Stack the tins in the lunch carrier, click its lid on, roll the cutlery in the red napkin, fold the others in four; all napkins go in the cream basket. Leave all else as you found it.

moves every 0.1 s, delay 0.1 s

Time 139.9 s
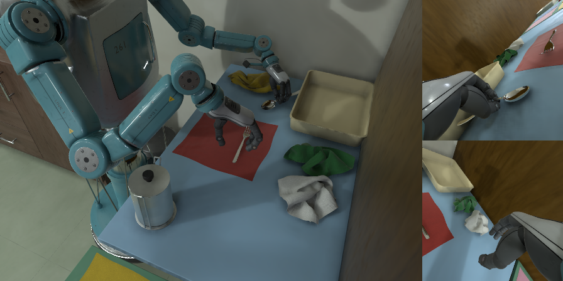C544 R512638391500600500599500490049t515515624i521579625m504579625e434634377 L564692503513594468447534578000t516457622i521448624m504449623e478643549

Li500501501m500501502
Lt500503501i500498500m500498501
Lt500495499i500503499m500501499
Lt501488497i500505498m500502498
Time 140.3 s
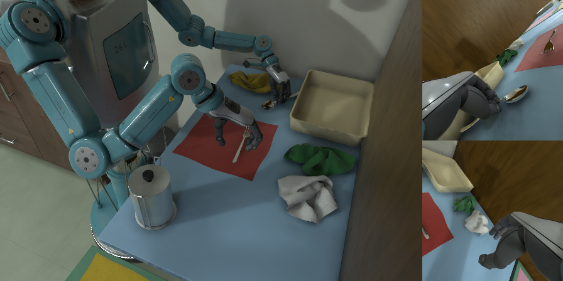C544 R512638391500600500599500490049t515515624i521579625m504579625e434634377 L564692503513594468447534578000t515463624i521448625m504448625e478643549

Lt501489497i500506498
hold
hold
hold
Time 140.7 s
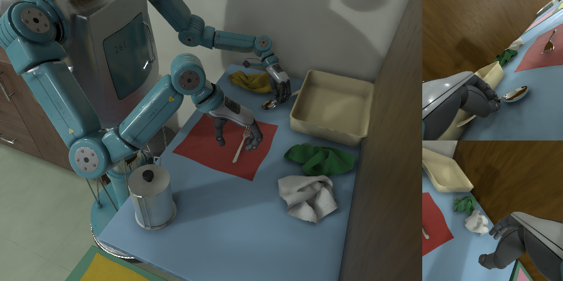C544 R512638391500600500599500490049t515515624i521579625m504579625e434634377 L564692503513594468447534578000t515457623i521448625m504450624e478643549

L499500500501499500500
L498500499502499501500
L495500499504498502500
L493500498506497503500
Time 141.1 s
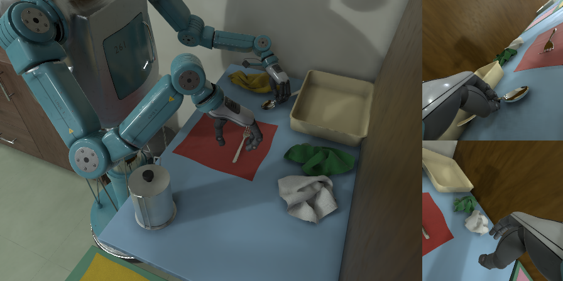C544 R512638391500600500599500490049t515515624i521579625m504579625e434634377 L563692503512595471445531578000t515457623i521449624m504450624e477643550

L491500498507497504500
L491499498508497504500
L491500498508497504500
L491500498508496504500
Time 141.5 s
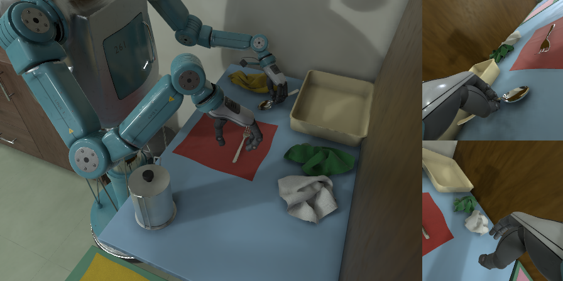C544 R512638391500600500599500490049t515515624i521579625m504579625e434634377 L559692502508598481441520578000t515457623i521449624m504450624e475644551

L491500498508496504500
L492500498507496503500
L492500498507497503500
L492500498507497503500
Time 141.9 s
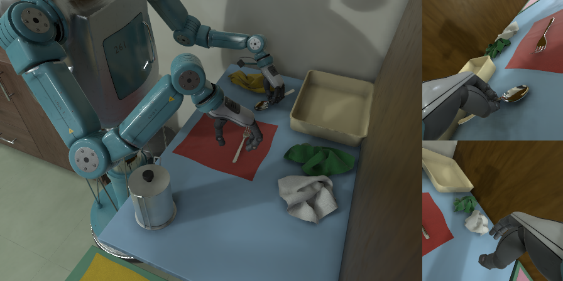C544 R512638391500600500599500490049t515515624i521579625m504579625e434634377 L555692502503600494435507576000t515457623i521448624m504450624e474645552

L494500499505498503500
L496500499503499502500
L499499499502499501500
hold
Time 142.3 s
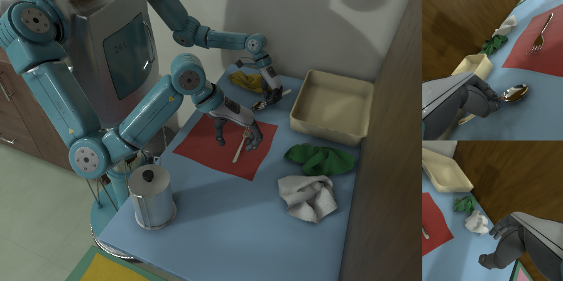C544 R512638391500600500599500490049t515515624i521579625m504579625e434634377 L553692502501600499433501575000t515457623i521448624m504450624e474645551

L500500500
hold
hold
Lt501498499i499501499m500498500
Lt500507500i500493500m500491501
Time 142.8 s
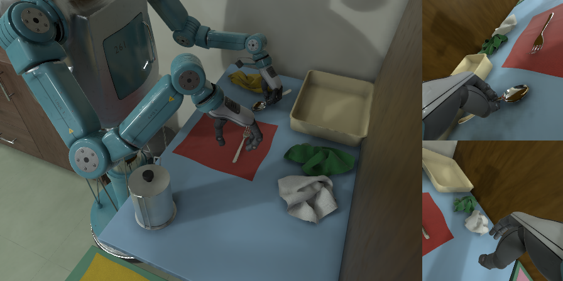C544 R512638391500600500599500490049t515515624i521579625m504579625e434634377 L553692502500600500433500574000t515457623i521448624m504449624e474645551

Lt500513502i500488501m500486502
Lt500513502i500489501m500488501
hold
Li500497500
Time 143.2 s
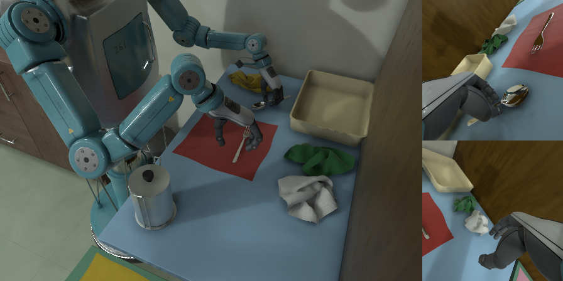C544 R512638391500600500599500490049t515515624i521579625m504579625e434634377 L553692502500600500433500574019t515470625i521437625m504436625e474645551

Lt500501500
hold
hold
hold
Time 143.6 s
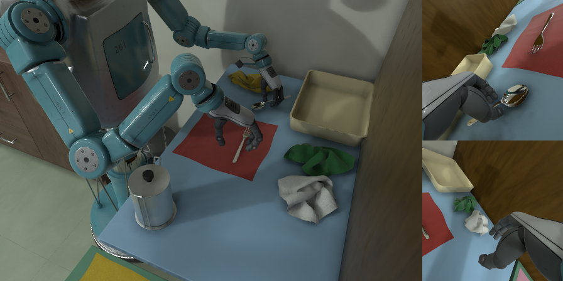C544 R512638391500600500599500490049t515515624i521579625m504579625e434634377 L553692502500600500433500574021t515471625i521436625m504435625e474645551

hold
hold
hold
L501500501499501500500
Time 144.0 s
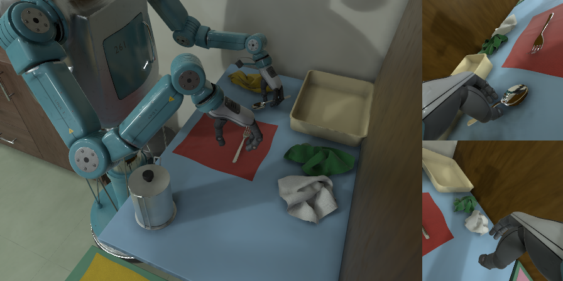C544 R512638391500600500599500490049t515515624i521579625m504579625e434634377 L553692502500600500433500574021t515471625i521435625m504435625e474645551

L502500501499502500500
L504500503498504501500
L505500504497505501500
L507500504496505501500
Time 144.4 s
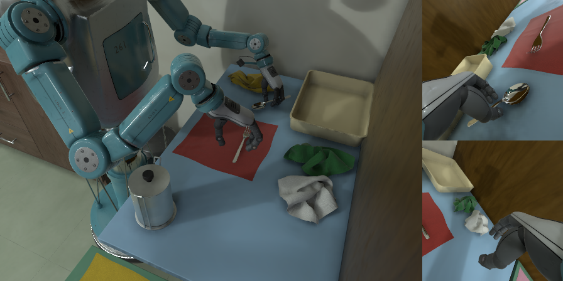C544 R512638391500600500599500490049t515515624i521579625m504579625e434634377 L554692503499600497436502577021t515471625i521435625m504435625e475644551

L506501504496506501500i500501500m500501500
L507501505496506501500
L507500505496506501500t500499500i500499500m500499500
L506500505496506501500i500501500m500501500
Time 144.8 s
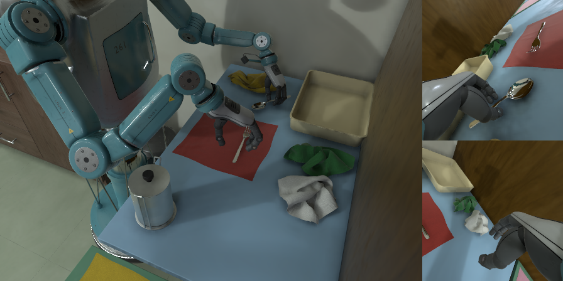C544 R512638391500600500599500490049t515515624i521579625m504579625e434634377 L557692504498600492443506582020t515471625i521436625m504436625e479642552

L505500504497505501500i500501500
L505500503498503501500i500501500m500501500
L503500502498502500500
L501500501499501500500
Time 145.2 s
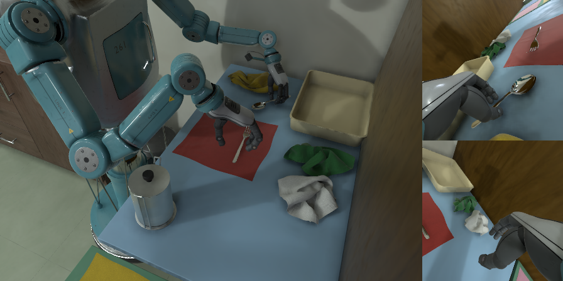C544 R512638391500600500599500490049t515515624i521579625m504579625e434634377 L559692506496599487448508585018t515470625i521437625m504436625e483640551

L500500500
hold
hold
Lt500495500i500504500m500505500
hold
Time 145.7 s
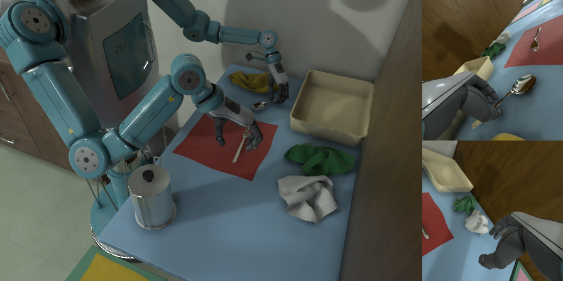C544 R512638391500600500599500490049t515515624i521579625m504579625e434634377 L559692506496599487449509585017t515469625i521437625m504437625e483639551

Lt500495500i500504500m500505500
Lt500495500i500505500m500505500
Lt500495500m500505500
Lt500495500i500505500m500505500
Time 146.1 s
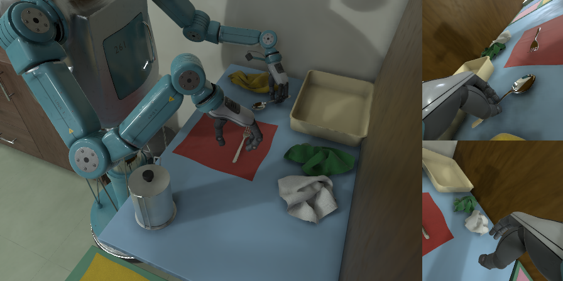C544 R512638391500600500599500490049t515515624i521579625m504579625e434634377 L559692506496599487449509585007t515464625i521442625m504443625e483639551

Lt500498500i500502500m500501500
Lt501492497i500504498m500502498
Lt501484494i499508496m500505497
Lt502480491i499511495m501507496
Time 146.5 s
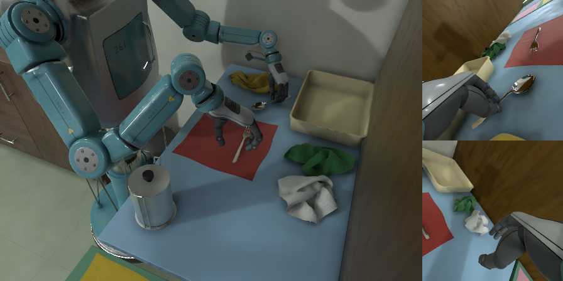C544 R512638391500600500599500490049t515515624i521579625m504579625e434634377 L559692506496599487449509585004t515463625i521444625m504444625e483639551

Lt502482493
Lt501483493i499512496
Lt501484494m500506498
Lt500492497i500504499m500504499
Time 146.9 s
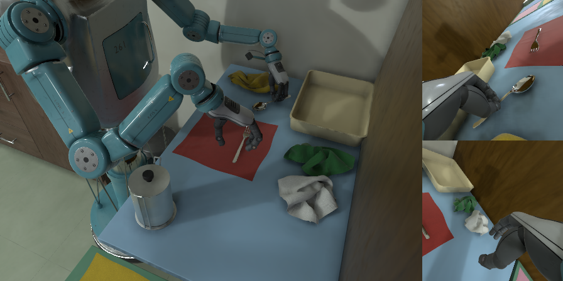C544 R512638391500600500599500490049t515515624i521579625m504579625e434634377 L559691506496599487449509585000t515457622i520447624m505446625e483639551

Lt501492497m500503499
L500503500t501494498i500503498m500502499
L499501500t501501500i500498500m500498500
L499499500t500509502i500493501m499494501
Lt500512502i501492501m500492500
Lt500512502
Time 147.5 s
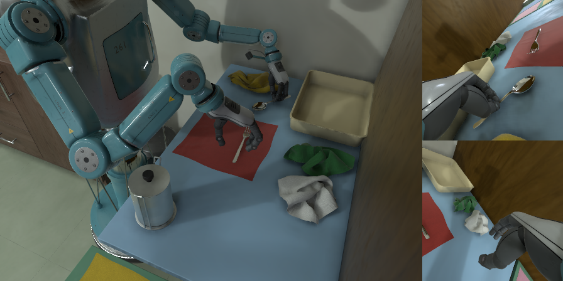C544 R512638391500600500599500490049t515515624i521579625m504579625e434634377 L559691506496599487449509585000t515458623i521445624m504444625e483639551

Lt500508501m500497500
Lt500502500
hold
hold
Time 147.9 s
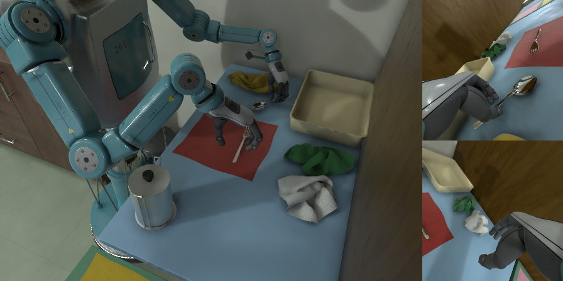C544 R512638391500600500599500490049t515515624i521579625m504579625e434634377 L559691506496599487449509585017t515470625i521439625m504438625e483639551

Lt500499500
Lt500501500i500499500m500499500
L499499499t500501500
L498499498501500500500i500498500
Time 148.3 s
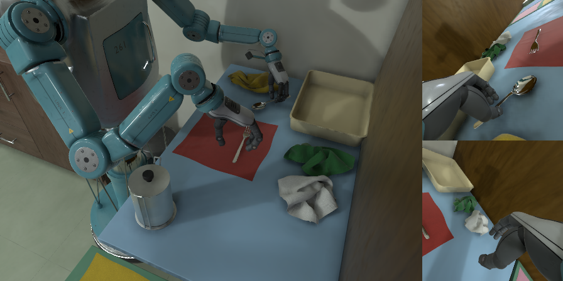C544 R512638391500600500599500490049t515515624i521579625m504579625e434634377 L559690506496599487449509585017t515469624i521438625m504438625e483639551

L495497497502500500500t500503500i500496500m500496500
L492495495503500500500t500501500i500498500m500499500
L490495494504501500500t500506500i500494500m500494500
L489495494504501500500t500501500i500499500m500499500
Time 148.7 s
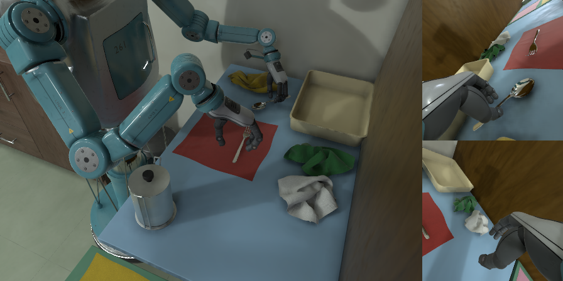C544 R512638391500600500599500490049t515515624i521579625m504579625e434634377 L556689504496599491449506586021t515471624i522435625m504435625e481640553

L489495493504500500500t500506500i500494500m500494500
L489495493504500500500t500501500i500499500m500499500
L489496493504500500500t500506500i500494500m500494500
L489498493504500500500t500501500i499500500m500499500
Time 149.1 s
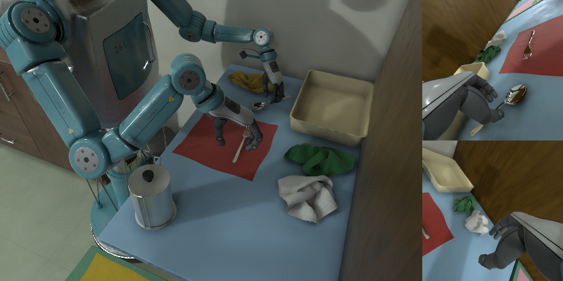C544 R512638391500600500599500490049t515515624i521579625m504579625e434634377 L552687502496600496449501586030t515475624i522431625m504431625e479641553

L489499493504500500500t500506500i500494500m500494500
L488499493503500500500t500501500i500499500m500499500
L488499493503500500500t500506500i500494500m500494500
L489499493503500500500t500501500i500499500m500499500
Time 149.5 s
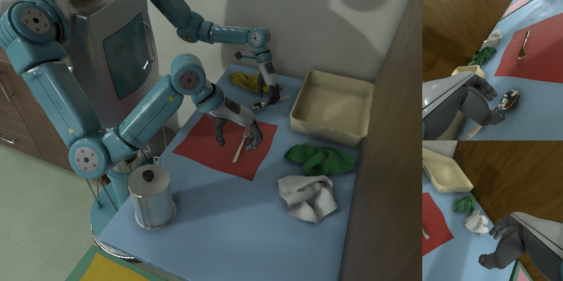C544 R512638391500600500599500490049t515515624i521579625m504579625e434634377 L547686499496600502449497586038t515479624i521426625m504426625e477642554

L492500495503500500500t500506500i500494500m500495500
L494500496t501507500i500493500m500493500
hold
L499500499m500496500
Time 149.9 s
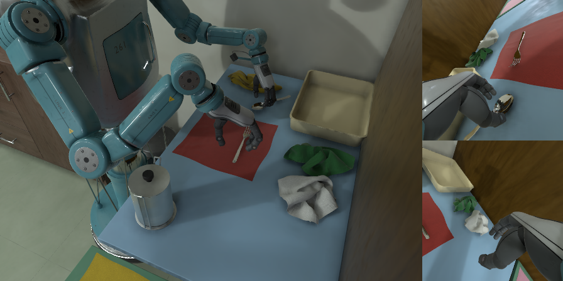C544 R512638391500600500599500490049t515515624i521579625m504579625e434634377 L544686497496600506449493586048t515484625i521421625m504421625e475643554

Lt500502500
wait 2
L500501500
L500503500
L500505499499500499500
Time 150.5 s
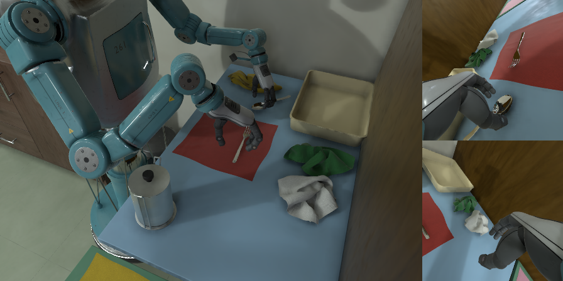C544 R512638391500600500599500490049t515515624i521579625m504579625e434634377 L543686497496600505449493586056t515489625i521418625m504418625e475643554

L500506499498500498500
L500507499
L499507498498500499500
L499507498498500499500
